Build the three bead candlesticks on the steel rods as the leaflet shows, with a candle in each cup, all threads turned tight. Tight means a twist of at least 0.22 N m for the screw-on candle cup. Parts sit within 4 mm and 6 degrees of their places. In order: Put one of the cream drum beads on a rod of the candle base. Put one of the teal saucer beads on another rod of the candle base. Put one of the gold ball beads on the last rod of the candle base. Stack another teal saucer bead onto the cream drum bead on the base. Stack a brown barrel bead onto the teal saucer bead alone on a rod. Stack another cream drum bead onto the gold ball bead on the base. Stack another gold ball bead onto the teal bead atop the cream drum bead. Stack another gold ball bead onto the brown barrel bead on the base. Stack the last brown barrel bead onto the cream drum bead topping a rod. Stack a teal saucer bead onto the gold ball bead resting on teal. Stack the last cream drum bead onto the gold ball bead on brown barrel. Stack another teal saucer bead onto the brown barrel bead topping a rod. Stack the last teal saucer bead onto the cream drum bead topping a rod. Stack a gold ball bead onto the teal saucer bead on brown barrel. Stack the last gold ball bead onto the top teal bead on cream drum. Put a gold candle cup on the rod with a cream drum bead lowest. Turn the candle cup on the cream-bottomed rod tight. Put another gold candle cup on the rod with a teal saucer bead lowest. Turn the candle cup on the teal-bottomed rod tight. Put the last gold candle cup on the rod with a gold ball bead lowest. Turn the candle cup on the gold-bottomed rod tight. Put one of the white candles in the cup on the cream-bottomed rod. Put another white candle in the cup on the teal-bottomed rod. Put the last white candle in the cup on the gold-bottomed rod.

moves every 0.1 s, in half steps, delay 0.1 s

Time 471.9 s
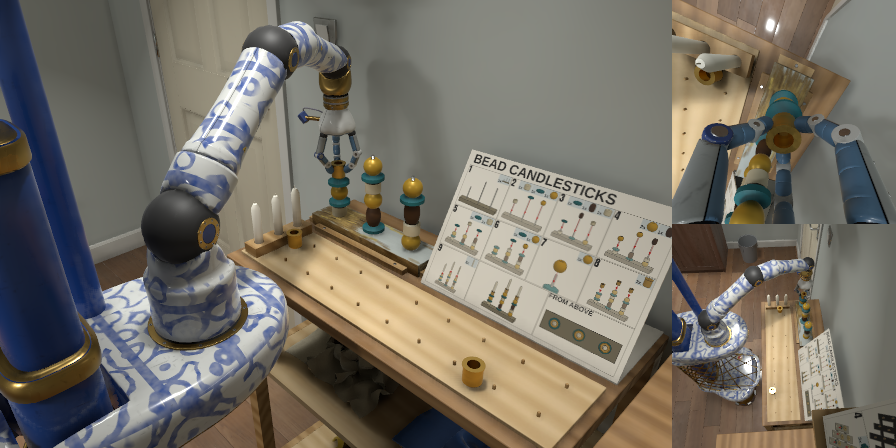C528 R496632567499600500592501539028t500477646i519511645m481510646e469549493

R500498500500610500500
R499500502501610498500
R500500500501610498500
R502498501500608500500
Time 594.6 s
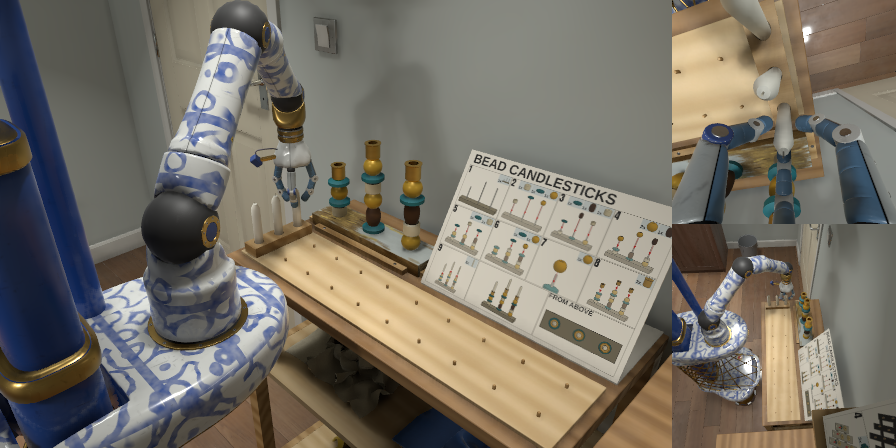C528 R469648554499600499504501600029t500477646i520512646m481511647e459539488

R499530497t500502499i497498499m503498499
R498514499t500499501i501501501m498501501
R500504500t500501500i499500500m501499500
Rt500504499i495498498m505497498
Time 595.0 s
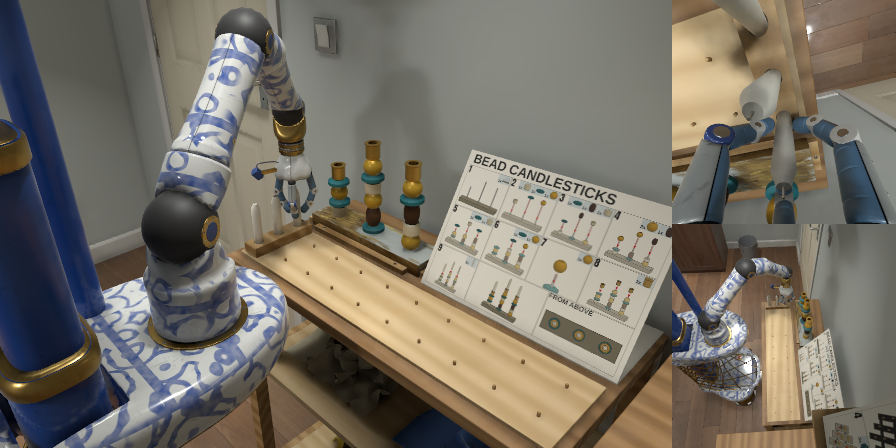C528 R469654554499600499504501600024t500479646i517510646m484509646e460541490

R500500500t500503501i498499501m503499501
Rt500503501i498499501m502499501
Rt500498501i502501501m499501501
Rt500502499i497498498m503498498
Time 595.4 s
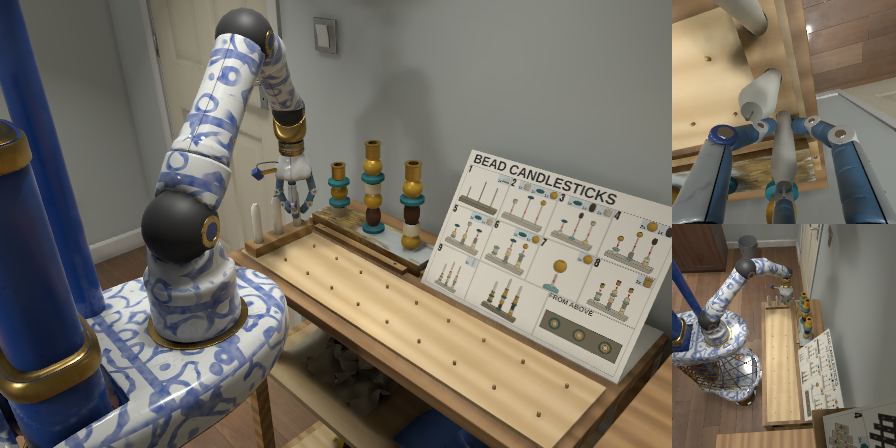C528 R469654554499600499504501600019t500482647i516509646m486508646e460541490

Rt500505497i493496496m507496496
Rt500509496i489494495m511494495
R500488500
R500470500m509495496
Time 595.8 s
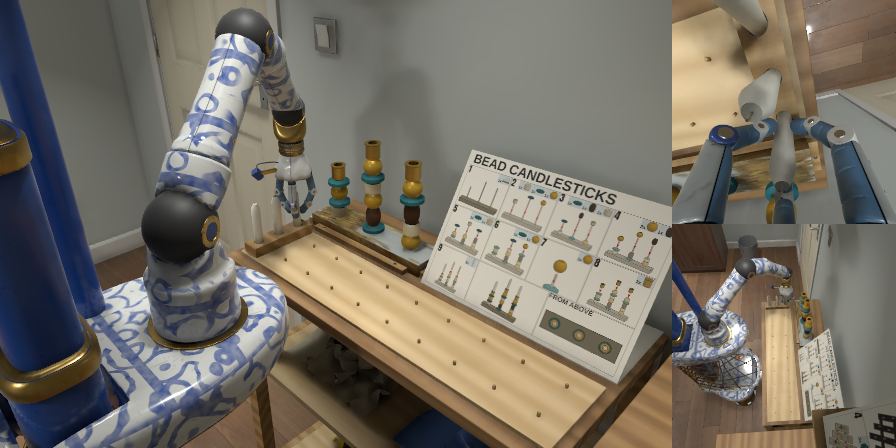C528 R469654554499600499504501600016t500483646i514508645m487507645e460541490

R500454500
R500444500
R505434503m509495495
R512420508500498500500
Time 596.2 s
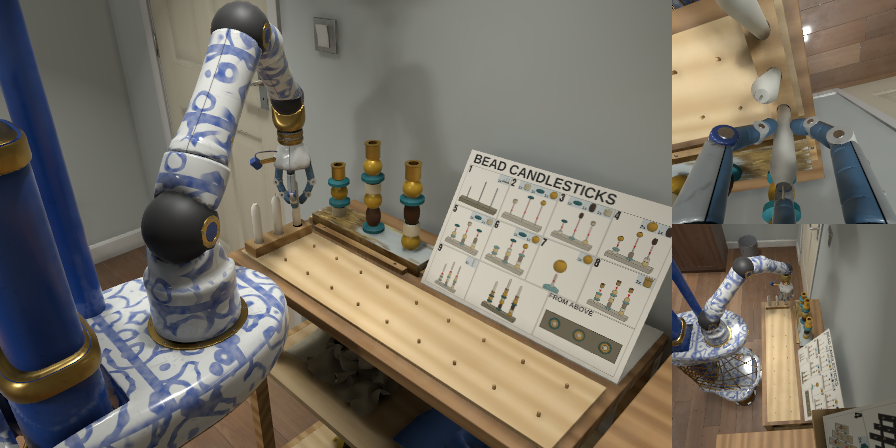C528 R469644554499600500504500600016t500483646i514508645m487507646e459536486

R522410515500496500500
R531406519500494500500
R540408523498494499500
R549416527498494499500
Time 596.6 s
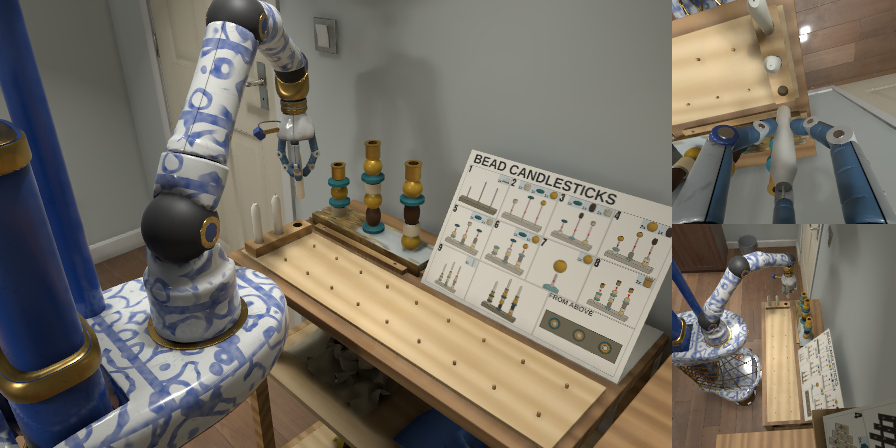C528 R474625557499600500501500600016t500483646i514508645m488507645e460534483

R560426532500494500500
R571438533500496500500
R572458529500496500500
R565480526
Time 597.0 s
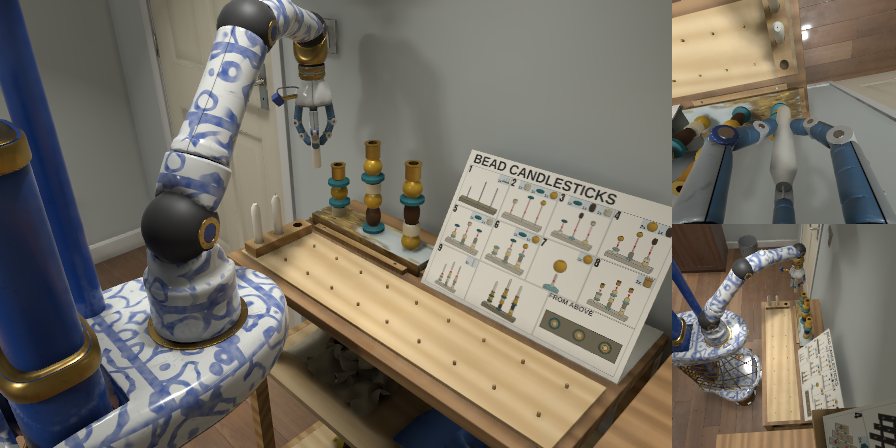C528 R487611564499600500497500600016t500483646i514508645m488507645e465540487

R549498518500498500500
R528508511
R511508505
hold
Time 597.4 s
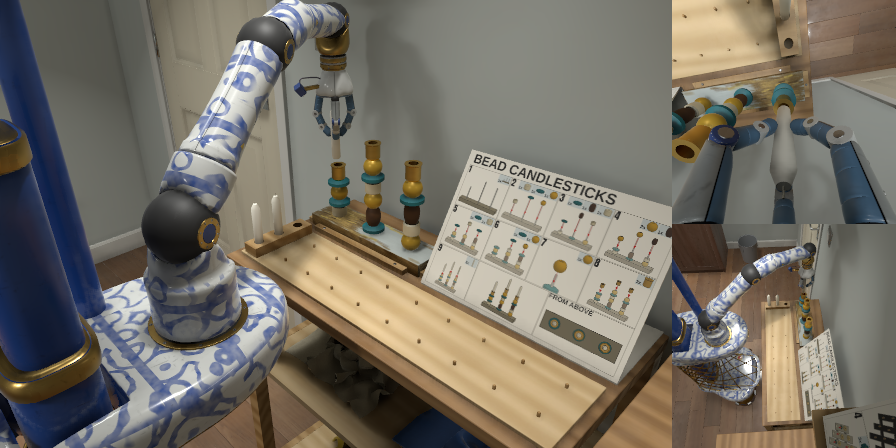C528 R495610567499600500496500600016t500483646i514508645m488507645e468545491

hold
hold
R502506501
R503514499499500502500
R503520499
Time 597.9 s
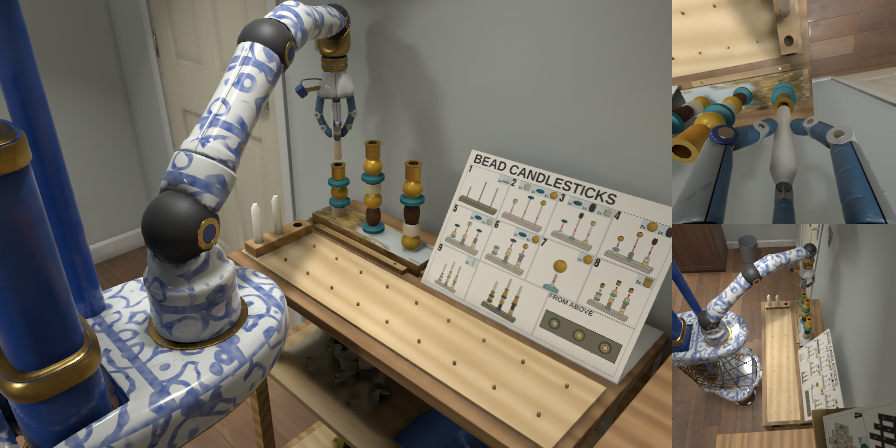C528 R496611567499600500496500600016t500483646i514508645m488507645e468546491

R500520500499500502500
R500522500i491494495
R500524500
R500524500
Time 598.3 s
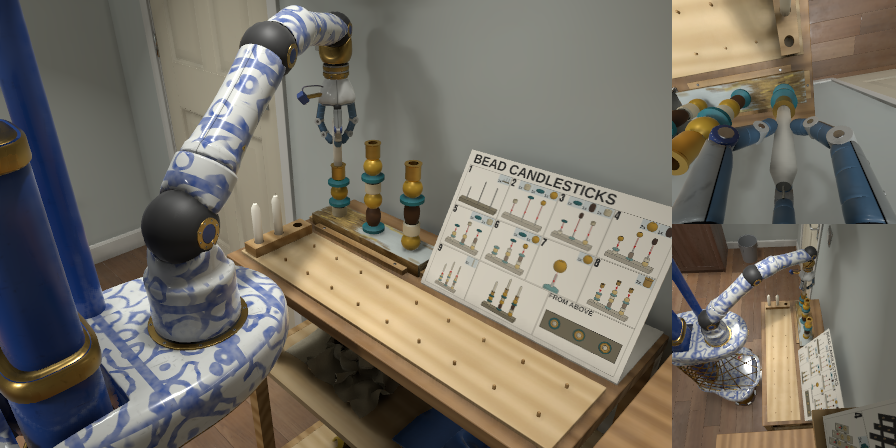C528 R496615567498600499496501600016t500483646i514508645m488507645e469547491

R500522500
R500514500
R501506498
hold
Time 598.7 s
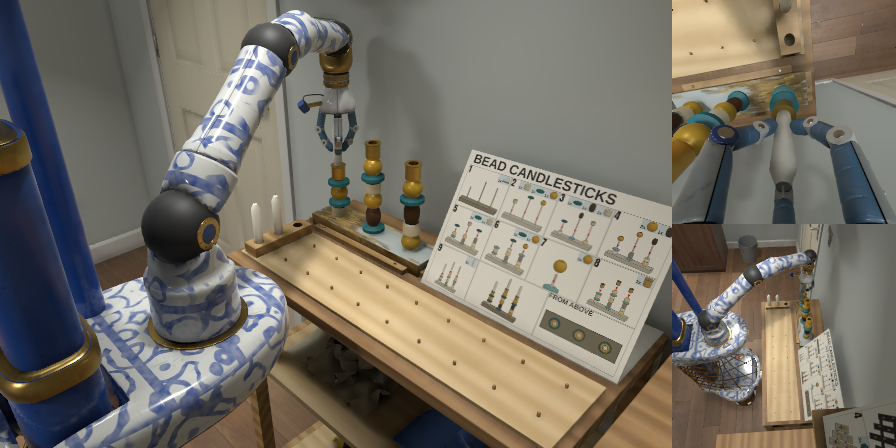C528 R496620567498600499496501600016t500483646i514508645m488507645e470548492

R500500500
Rt500505498i493495497m507496497
R500498500t500502499i498498499m502499499
Rt500499500i501500500m499500500
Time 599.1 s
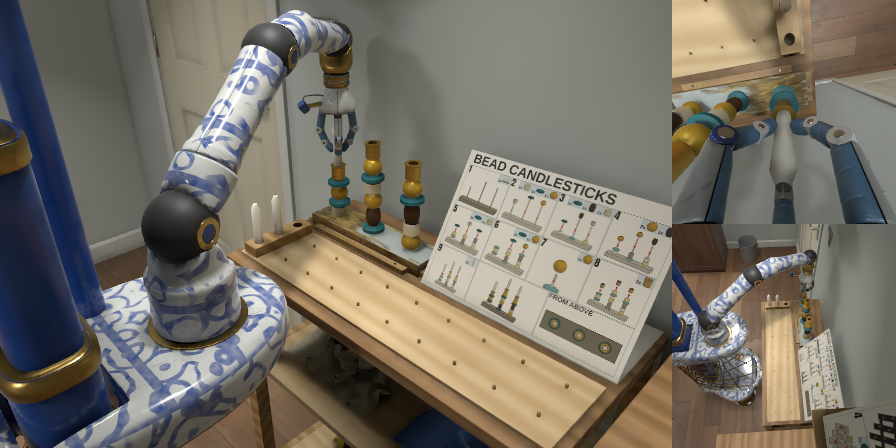C528 R496620567498600499496501600016t500483646i514508645m488507646e470548492

R500496500t500499500i501501500m499501500
R500492500t500498500i501501500m498501500
R500470500t500498500i502501500
R500444500t500494500i505503500m494504500
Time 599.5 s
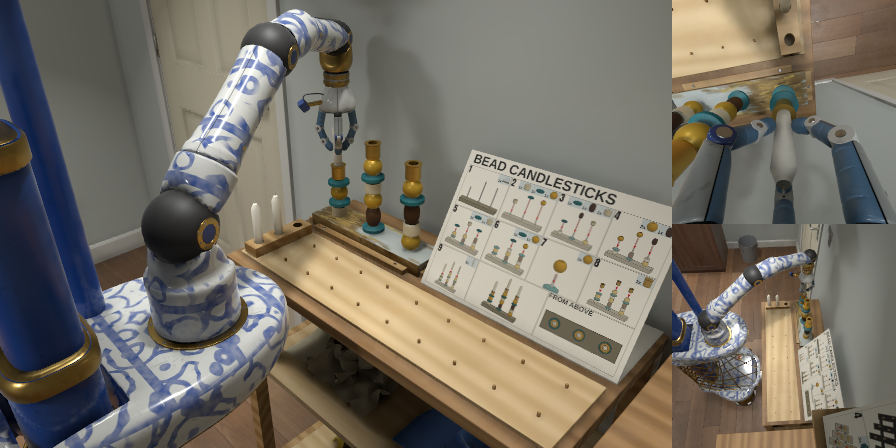C528 R496619567498600499496501600020t500480646i516509646m486508646e470548492

R500416500m493504500
R499402497t500498501i503502501m496503501
R491412491t500500501m497501501
R478436485i501501501
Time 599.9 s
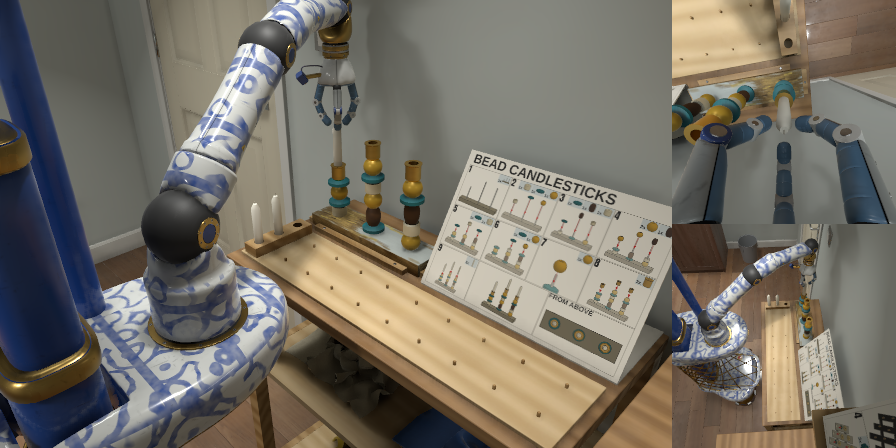C528 R495599567498600500496500600031t500476647i521512646m480512646e468546491

R461466475m499500500
R445494466t500499500
R432524457
R421548452500500500500
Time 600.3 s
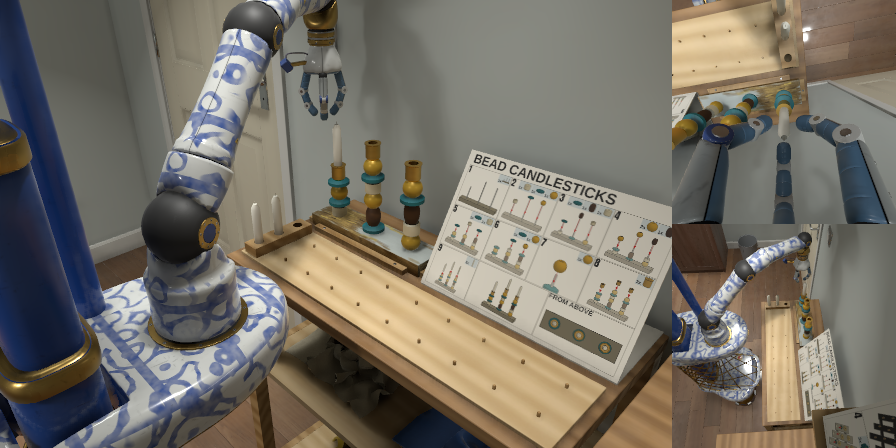C528 R487596561498600499496500600032t500476647i521512647m479512647e464538486

R420566450
R423572451
R429580458500498500500
R434586463
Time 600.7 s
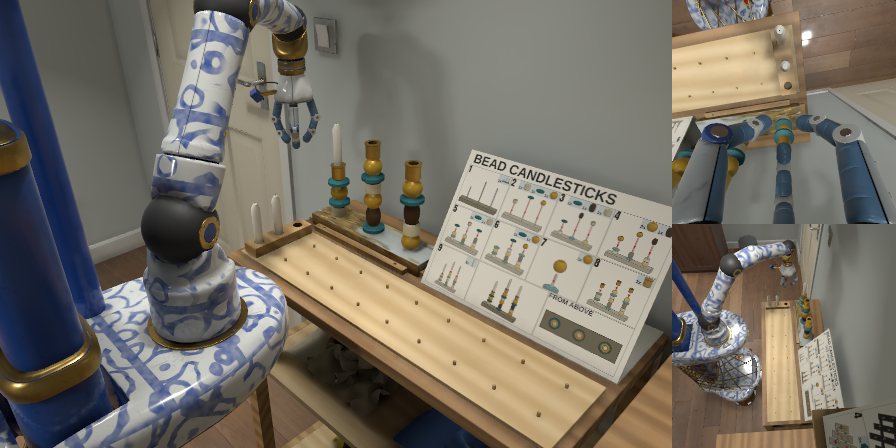C528 R471610551499600500496500600033t500475647i521512647m479512647e457528475

R443590467498500499500
R455590473
R471576482500500500500
R485554489
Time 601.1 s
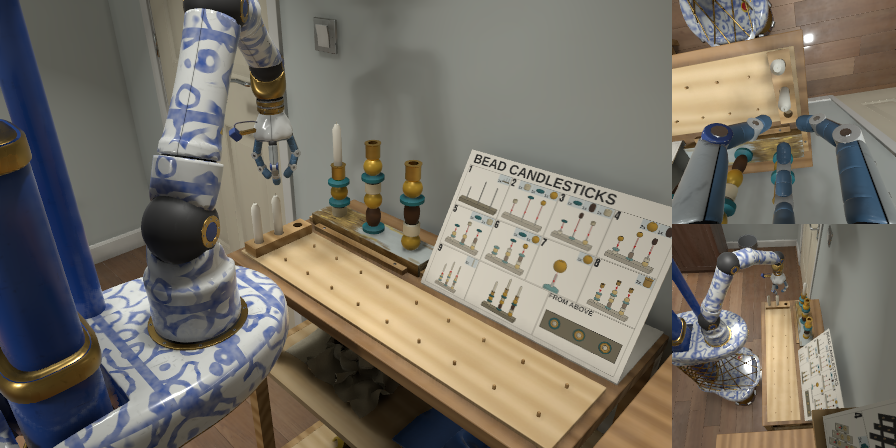C528 R459631545500600499496501600033t500475647i521512647m479512647e453527475

R494528495
R498510499
hold
hold
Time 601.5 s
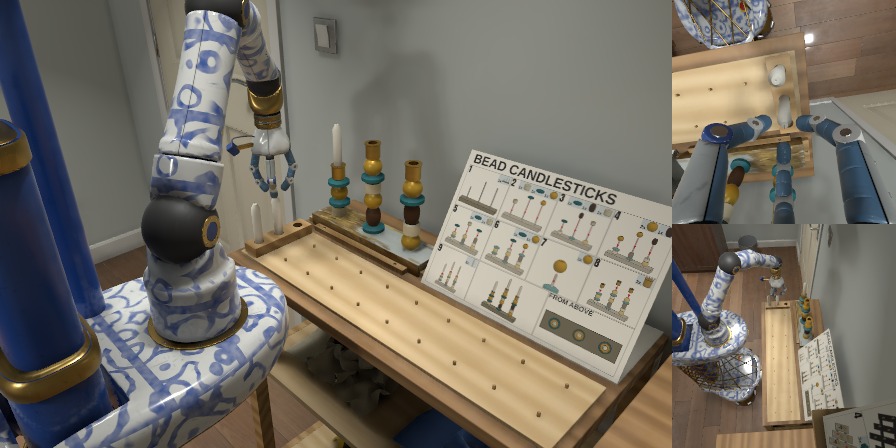C528 R458634544499600499496501600033t500475647i521512647m479512647e453527476

hold
R500520500
R500542500
R500556500
R500558500t500504500i497498500m502499500
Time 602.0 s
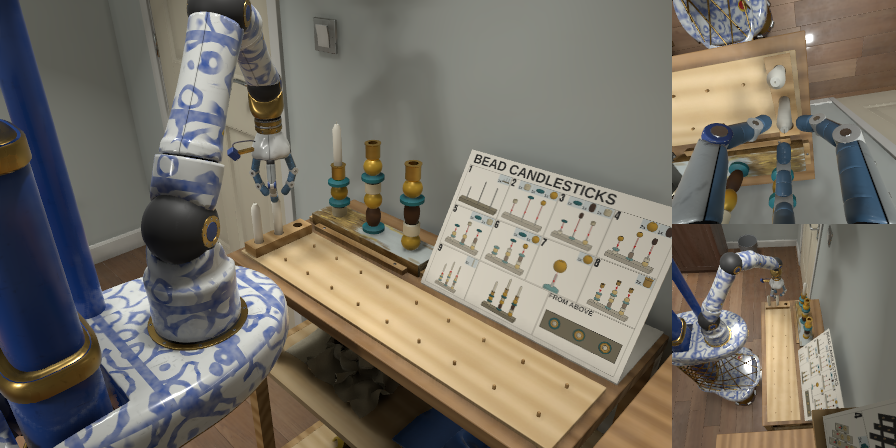C528 R458638544499600499496501600033t500475647i521512647m479512647e454529478

R500556500t500503499i497498499m503499499
R500550500t500506497i493496497m507496497
R501538498t500501500i500499500m501500500
R501528498t500503499i497498499m503499499
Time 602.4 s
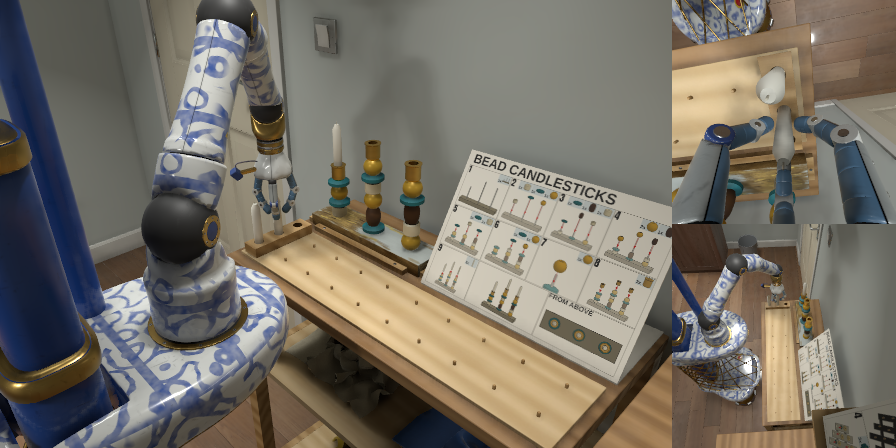C528 R458650544499600499496501600026t500479646i518510646m482511646e455534484

R500516500t500505499i494497498m505497498
Rt500499501i500501501m499500501
Rt500501500i498499500m502499500
Rt500504499i495497498m505497498
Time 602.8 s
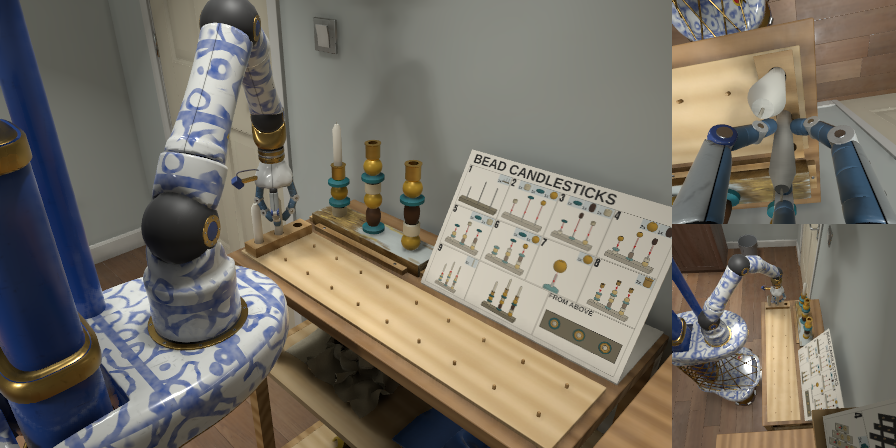C528 R458654544499600499496501600019t500482645i515509645m485509645e456535486

Rt500507497i491495496m509495496
Rt500507497i492495496
Ri492495496
R500496500
